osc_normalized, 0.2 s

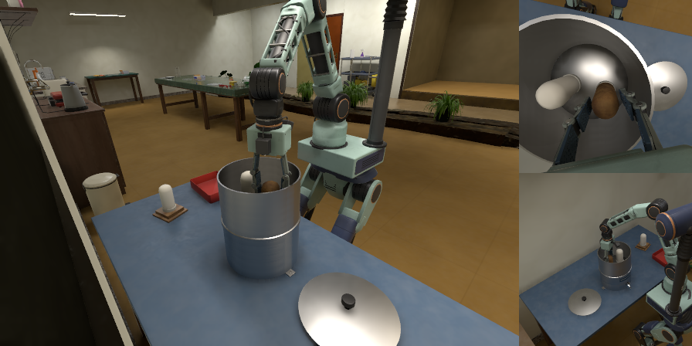R 470 147 241, -1 0 -100, -47 88 0, 62. Base. Camera 867 608 593, -55 -71 -43, -78 63 -4

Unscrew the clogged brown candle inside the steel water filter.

[0.002, 0.001, -0.001, 0.005, 0.004, -0.726, 0.11, 0.000, 0.000, 0.000]
